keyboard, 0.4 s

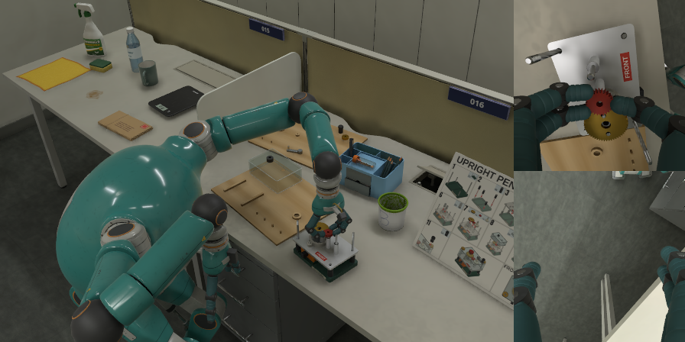R -146 970 874, 0 100 0, 28 0 96, 126, tips 0 -75 146, 12 74 147, -12 74 147. L 122 1089 1166, 2 100 -2, -93 1 -36, 17, tips 0 19 129, 12 -14 130, -12 -16 131. Base. Camera 1196, -4 59 81, 100 7 0

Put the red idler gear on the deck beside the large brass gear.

L> f5 x14
